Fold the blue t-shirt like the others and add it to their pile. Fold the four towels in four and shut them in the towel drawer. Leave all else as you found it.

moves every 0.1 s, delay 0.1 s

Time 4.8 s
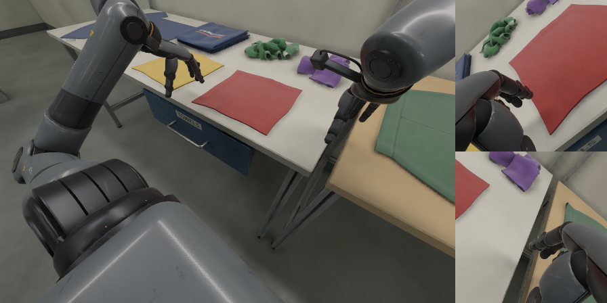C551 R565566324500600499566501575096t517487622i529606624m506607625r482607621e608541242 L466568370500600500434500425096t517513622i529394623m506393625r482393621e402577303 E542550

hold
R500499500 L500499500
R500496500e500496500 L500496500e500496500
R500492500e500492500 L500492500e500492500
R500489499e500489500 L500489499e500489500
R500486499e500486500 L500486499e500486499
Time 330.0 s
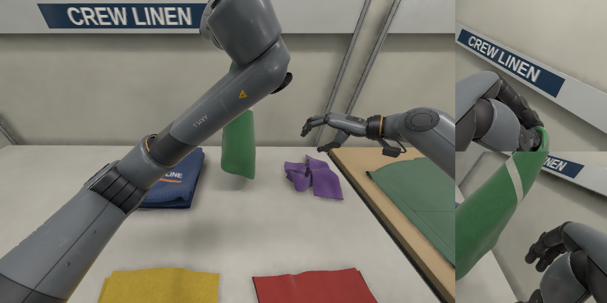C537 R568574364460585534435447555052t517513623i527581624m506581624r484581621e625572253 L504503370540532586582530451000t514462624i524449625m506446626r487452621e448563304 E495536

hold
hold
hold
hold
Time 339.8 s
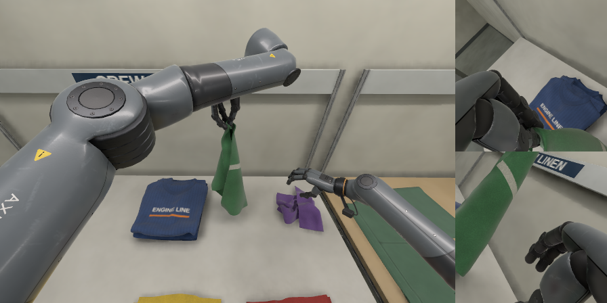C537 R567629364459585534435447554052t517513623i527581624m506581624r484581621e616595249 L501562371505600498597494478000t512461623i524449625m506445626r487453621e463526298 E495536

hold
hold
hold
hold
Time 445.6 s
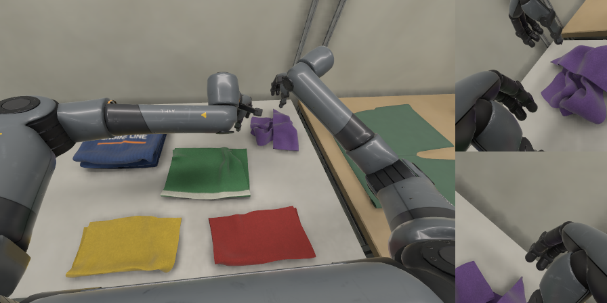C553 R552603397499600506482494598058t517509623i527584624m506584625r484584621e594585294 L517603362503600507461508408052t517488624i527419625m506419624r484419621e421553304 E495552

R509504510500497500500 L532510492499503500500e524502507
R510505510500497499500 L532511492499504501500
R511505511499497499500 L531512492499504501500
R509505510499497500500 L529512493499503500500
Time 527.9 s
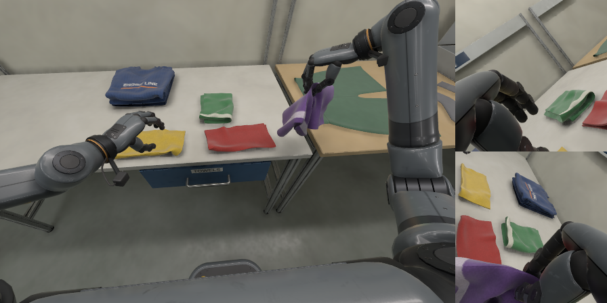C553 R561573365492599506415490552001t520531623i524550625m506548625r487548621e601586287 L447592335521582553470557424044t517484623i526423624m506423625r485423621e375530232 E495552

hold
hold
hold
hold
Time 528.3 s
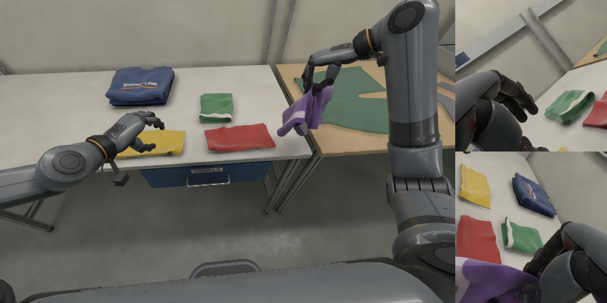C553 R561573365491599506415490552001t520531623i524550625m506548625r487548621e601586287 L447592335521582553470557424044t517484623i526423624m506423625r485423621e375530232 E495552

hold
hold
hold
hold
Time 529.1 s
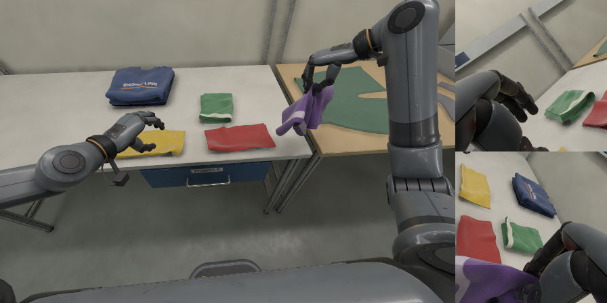C553 R561573365491599506415490552001t520531623i524550625m506548625r487548621e601586287 L447592335521582553470557424044t517484623i526423624m506423625r485423621e375530232 E495552

hold
hold
L500501500
L501506500501499500500
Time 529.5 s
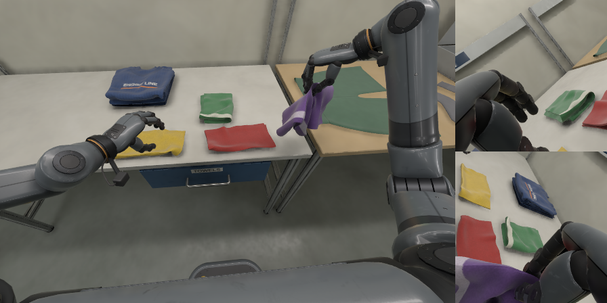C553 R561573365491599506415490552001t520531623i524550625m506548625r487548621e601586287 L447592335521582553470557424044t517484623i526423624m506423625r485423621e375530232 E495552

L501513499502499499500
L502521498503498499500
L503527496504497499500
L505531495505497498500
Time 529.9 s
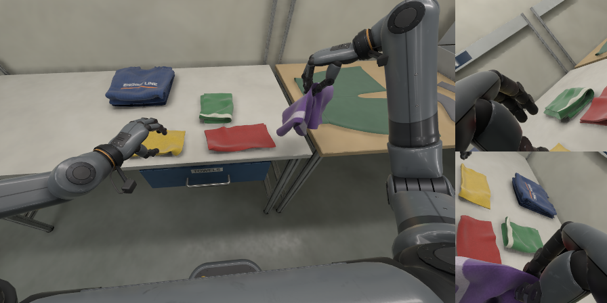C553 R561573365491599506415490552001t520531623i524550625m506548625r487548621e601586287 L448601335520579557473561425044t517484623i526423624m506423625r485423621e373535237 E495552

L507533493506497498500
L508533492506496498500
L509532491506496498500
L510531488507496499500
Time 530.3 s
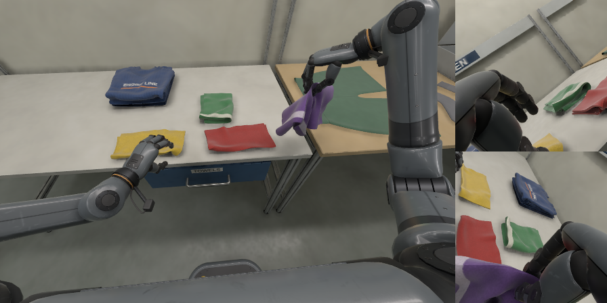C553 R561573365492599506415490552001t520531623i524550625m506548625r487548621e601586287 L452615332520573566480569430044t517484623i526423624m506423625r485423621e373548245 E495552

L512531485507496499500e506537518
L515530484507496499500e508538518
L516529485507496499500
R501500500 L517529486506496499500
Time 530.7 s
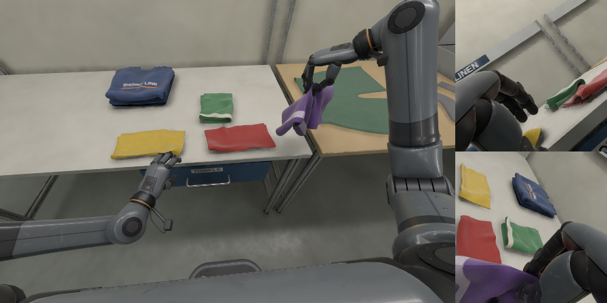C553 R561573365492599506415490552001t520531623i524550625m506548625r487548621e601586287 L458628326516565574486576437044t517484623i526423624m506423625r485423621e376565252 E495552

L517529486506496499500
L518529487506496499500
L520529488505496499500
L521528490504496499500
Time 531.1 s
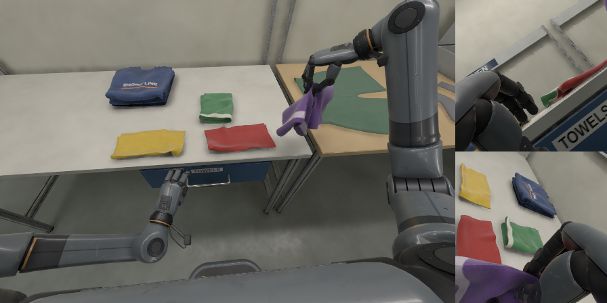C553 R561573365492599506415490552001t520531623i524550625m506548625r487548621e601586287 L465640320512558581491582443044t517484623i526423624m506423625r485423621e383584255 E495552

L522527492504496500500e526537505
L522527495504495500500e529535505
L522526499504495500500
L521524501503495500500
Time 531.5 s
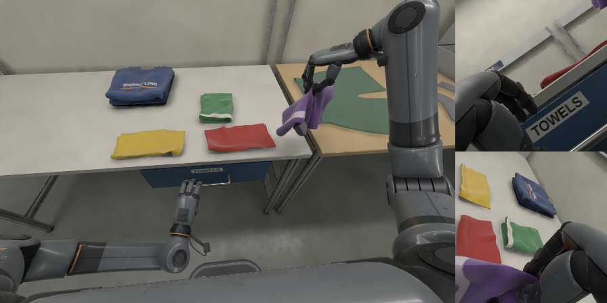C553 R561573365492599506415490552001t520531623i524550625m506548625r487548621e601586287 L475652318506552585496585448044t517484623i526423624m506423625r485423621e396600256 E495552

L519521503502496500500
L515517503501497500500
L510511503501498500500
L505505502
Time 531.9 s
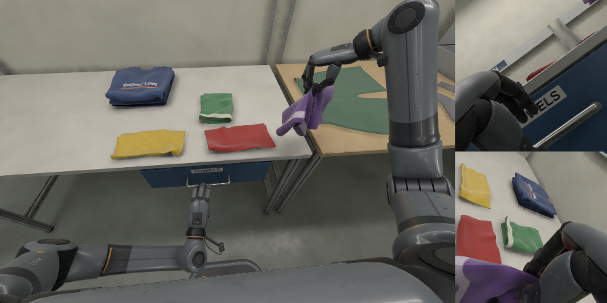C553 R561573365492599506415490552001t520531623i524550625m506548625r487548621e601586287 L481659320502549587499587451044t517484623i526423624m506423625r485423621e406608256 E495552

hold
L500500500
hold
Lt500497500i500502500m500503500r500502500
L500500502500499500500t500495500m500501500r500504500
L500500504t501483497i499509499m500505499
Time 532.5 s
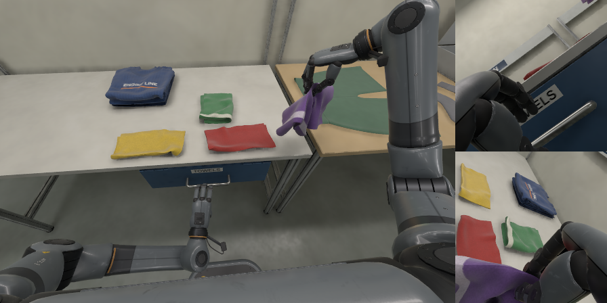C553 R561573365491599506415490552001t520531623i524550625m506548625r487548621e601586287 L482660320502550587499587450042t517482623i526424624m506424625r485423621e407608256 E495552

L500500505499499500500t500498500i500501500m500501500
L500500505t501488498i499507499m500505499
L500501505500499499500t499507502i500497501m500500501
L500501506t500506501
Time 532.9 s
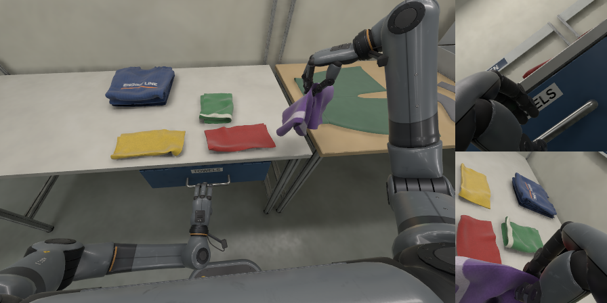C553 R561573365491599506415490552001t520531623i524550625m506548625r487548621e601586287 L482660322501550586499586450027t517472622i526430624m506428624r485426621e407609257 E495552

L500501506500499500500
L500501506t500504500m500499500
L500501505500499500500
L500501505500498500500
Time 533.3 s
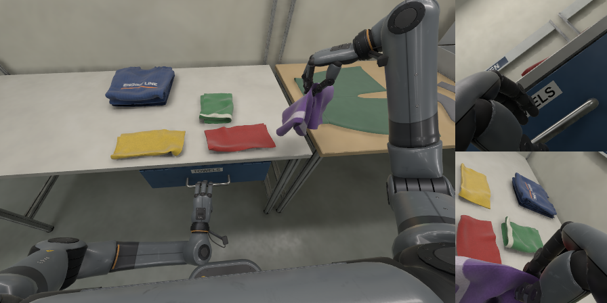C553 R561573365491599506415490552001t520531623i524550625m506548625r487548621e601586287 L482660325500550587500587450037t517480624i526426625m506426625r485426621e408609257 E495552

L500501505
L500502505
L500502505
L500502505500499500500
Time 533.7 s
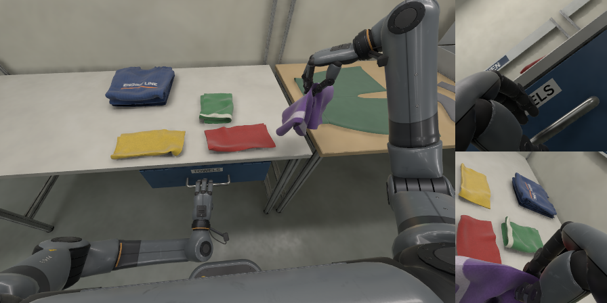C553 R561573365491599506415490552001t520531623i524550625m506548625r487548621e601586287 L482661327498550586501586450038t517480624i526426625m506426625r485426621e410609258 E495552

L500502505
L500502505
L499502505500499500500
L499502505
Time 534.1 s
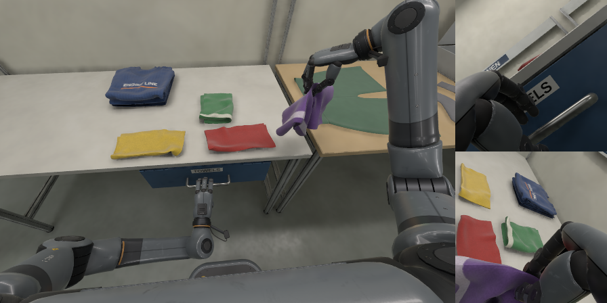C553 R561573365491599506415490552001t520531623i524550625m506548625r487548621e601586287 L481662329497550586502586450038t517480624i526426625m506426625r485426621e411610258 E495552

L500502505
L500503505500499500500
L500503504e504500505
L500503504
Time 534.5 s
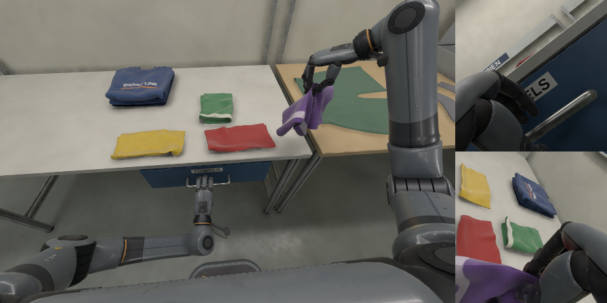C553 R561573365491599506415490552001t520531623i524550625m506548625r487548621e601586287 L481663332496550586503586450038t517480624i526426625m506426625r485426621e413610259 E495552

L500503504
L500502502
hold
hold
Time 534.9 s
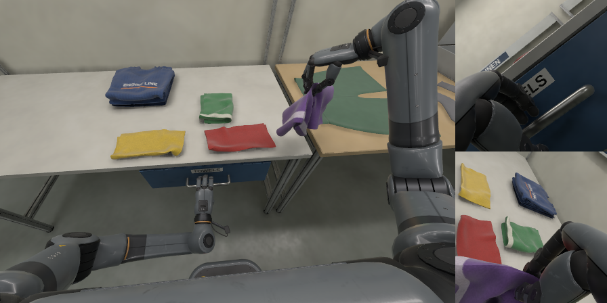C553 R561573365491599506415490552001t520531623i524550625m506548625r487548621e601586287 L481664333496550586503586450038t517480624i526426625m506426625r485426621e413610260 E495552

Lt500498500i500502500m500501500
Lt500494500i499506500m500505500r500504500
hold
Lt500495500i499506500m500505500r500504500
Lt500496500i499506500m500505500r500504500
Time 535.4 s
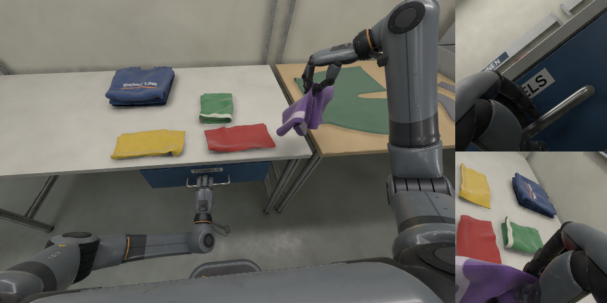C553 R561573365491599506415490552001t520531623i524550625m506548625r487548621e601586287 L481664333496550586503586450027t517475624i525432625m506431625r485430621e413610260 E495552

Lt500496500i499506500m500505500r500504500
Lt500496500i499506500m500505500r500504500
Lt500496500i499506500m500505500r500504500
Lt500496500i499506500m500505500r500504500
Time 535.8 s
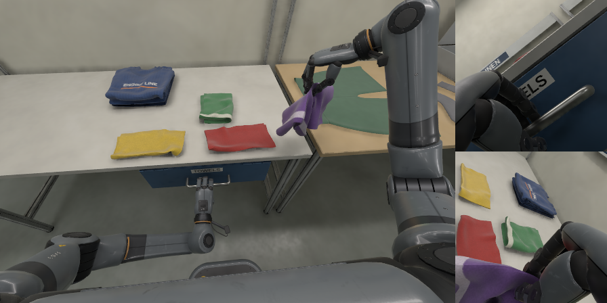C553 R561573365491599506415490552001t520531623i524550625m506548625r487548621e601586287 L481664333496550586503586450015t517470624i525440625m506437625r486435621e413610260 E495552

Lt500496500i499507500m500506500r500504500
Lt500495500i499507500m500506500r500504500
Lt500495500m500506500r500504500
Lt499500500i500502499m500506500r500504500
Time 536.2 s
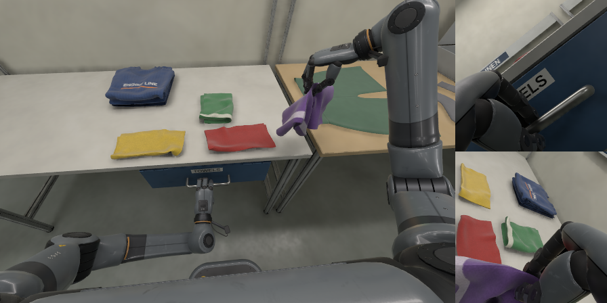C553 R561573365491599506415490552001t520531623i524550625m506548625r487548621e601586287 L481664333496550586503586450006t517467624i524444626m506444625r486440621e413610260 E495552

Lt500493498i499509497m500502499r501507500
Lt502483494i499514495m500503498r501511500
Lt503474489i498518492m500505496
L500500499t503474489i498519492r500504498
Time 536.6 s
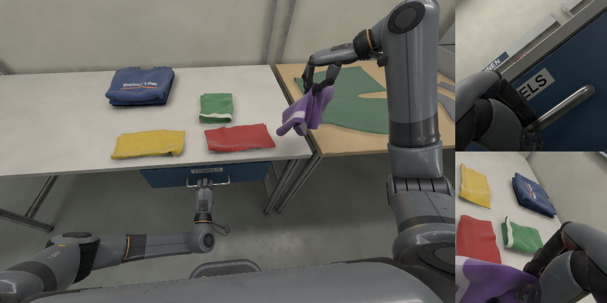C553 R561573365491599506415490552001t520531623i524550625m506548625r487548621e601586287 L481664333496550586503586450002t517465623i524447626m506447624r487447622e413610260 E495552

Lt503474489m500505497r500506497
R499499499
Lt504476490r500504498
Li498519492m500504498r500505498
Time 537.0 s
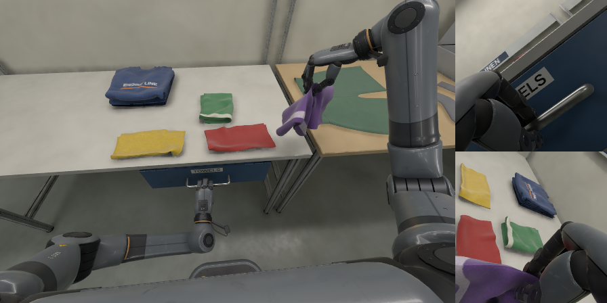C553 R561573365492599506415490552001t520531623i524550625m506548625r487548621e601586287 L481665333496550586503586450000t517464623i524447626m506448623r487448621e413610260 E495552

L499499498500499500500
hold
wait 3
L500499499
hold
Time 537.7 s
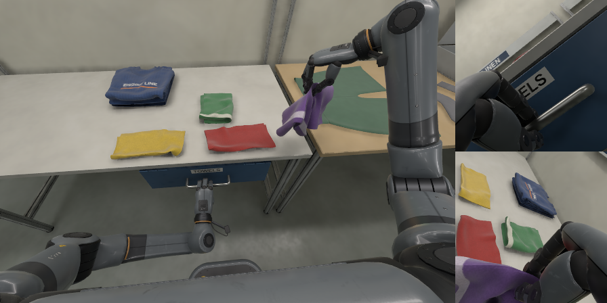C553 R561573365491599506415490552001t520531623i524550625m506548625r487548621e601586287 L481665333496551586503586449000t517464623i524447626m506448623r487448622e413611260 E495552

hold
hold
Lm500503499r500506497
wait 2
L500499498t503475490m500505497r500505498
L500499496
R501499499 L500499493
L501499490
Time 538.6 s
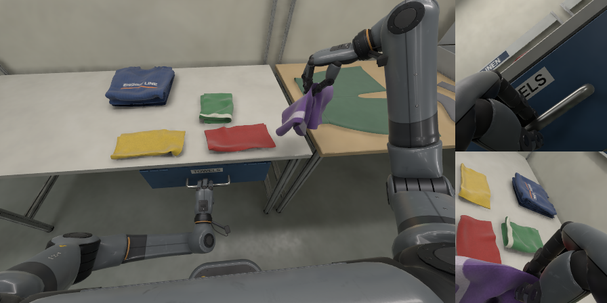C553 R561573365491599506415490552001t520531623i524550625m506548625r487548621e601586287 L481665332496551586503586450000t517464623i524447626m506448623r487448622e413611259 E495552

L501499487
L501499485
L501499485
L501499484
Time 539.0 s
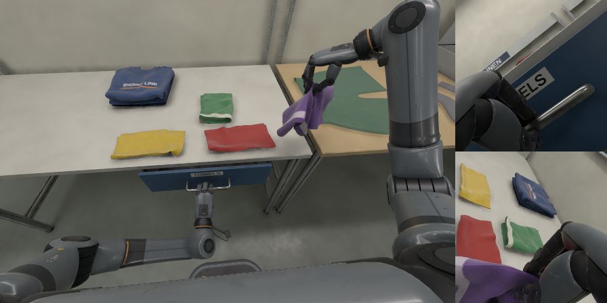C553 R561573365491599506415490552001t520531623i524550625m506548625r487548621e601586287 L482665327496551586503586450000t517464623i524447626m506448623r487448622e413611257 E495552

L501499483
L501499484
R499499499 L501499484
L501500484
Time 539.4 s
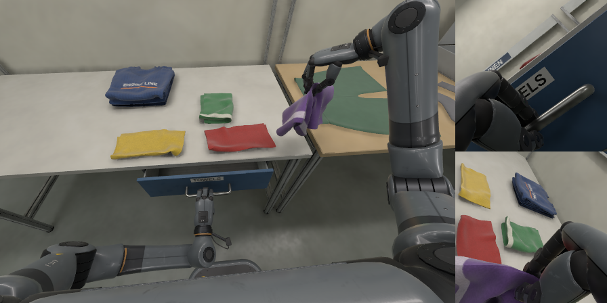C553 R561573365491599506415490552001t520531623i524550625m506548625r487548621e601586287 L482665321496551586503586450000t517464623i524447626m506448623r487448622e412612254 E495552

L501500484
L501500484
L501500484
L501500486
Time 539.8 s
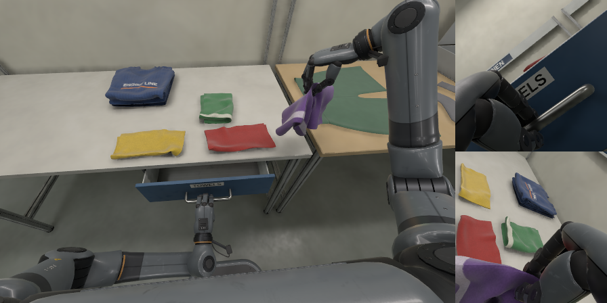C553 R561573365491599506415490552001t520531623i524550625m506548625r487548621e601586287 L483665315495550586503586450000t516464623i524447626m506448623r487448622e412613252 E495552

L501500488
L501500490
L501500492
hold
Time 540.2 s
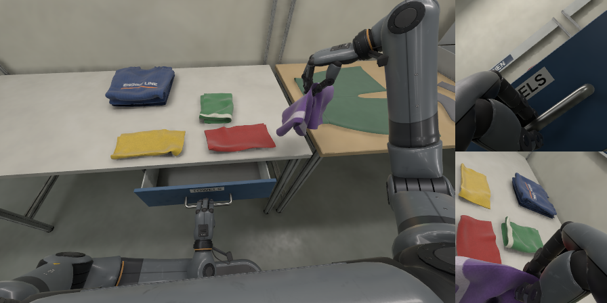C553 R561573365491599506415490552001t520531623i524550625m506548625r487548621e601586287 L483665311495550586503586450000t516464623i524447626m506448623r487448622e412613250 E495552

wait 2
L500500499
hold
B499500499
B497500499
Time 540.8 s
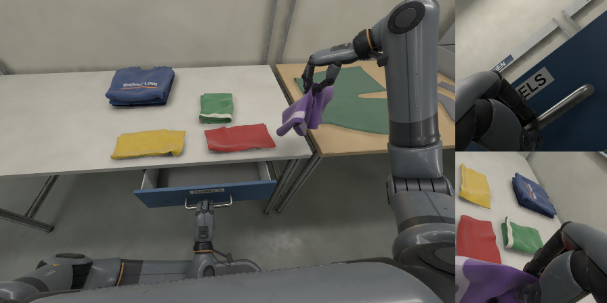C553 R561573365491599506415490552001t520531623i524550625m506548625r487548621e601586287 L483665310495550586503586450000t516464623i524447626m506448623r487448622e411613250 E495552

B496500500
B496500500
B495500500
B494500500
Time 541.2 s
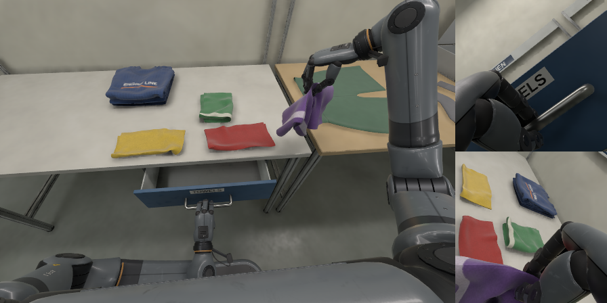C553 R561573365491599506415490552001t520531623i524550625m506548625r487548621e601586287 L483665311495550586503586450000t516464623i524447626m506448623r487448622e411613250 E495552

B494500500
B493500500
B492500500
B491500500
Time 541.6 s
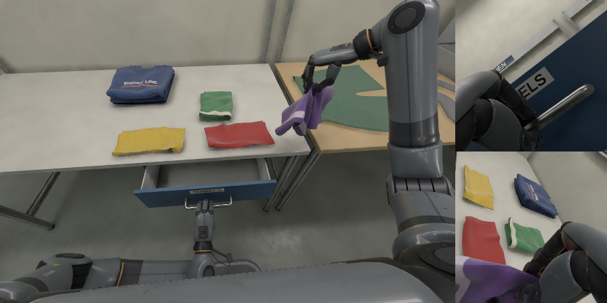C553 R561573365492599506415490552001t520531623i524550625m506548625r487548621e601586287 L483665310495550586503586450000t516464623i524447626m506448623r487448622e411613250 E495552

B491500500
B490500500
B489500500
B488500500
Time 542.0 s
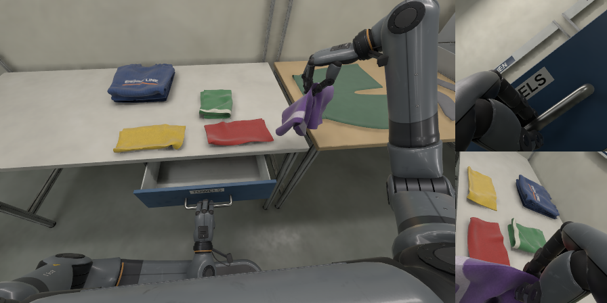C553 R561573365492599506415490552001t520531623i524550625m506548625r487548621e601586287 L483665311495550586503586450000t516464623i524447626m506448623r487448622e411613250 E495552

B488500500
B487500500
B487500500
B486500500
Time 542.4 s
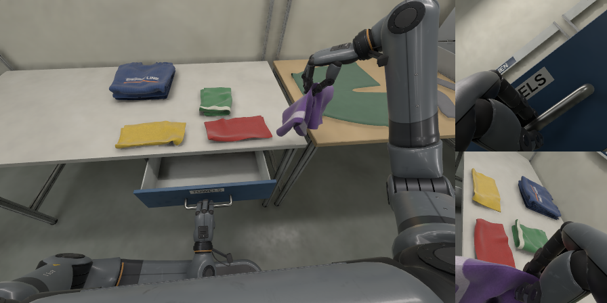C553 R561573365492599506415490552001t520531623i524550625m506548625r487548621e601586287 L483665311495550586503586450000t516464623i524447626m506448623r487448622e411613250 E495552

B486500500
B485500500
B485500500
B484500500
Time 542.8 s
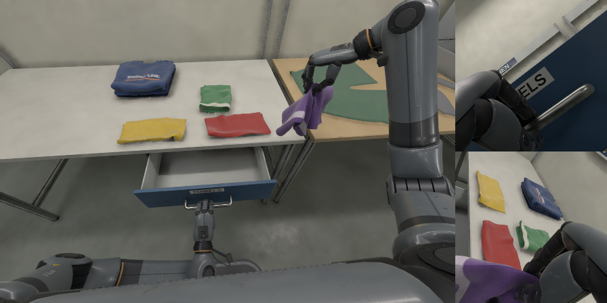C553 R561573365492599506415490552001t520531623i524550625m506548625r487548621e601586287 L483665311495550586503586450000t516464623i524447626m506448623r487448622e411613250 E495552

B484500500
B483500500
B483500500
B483500500
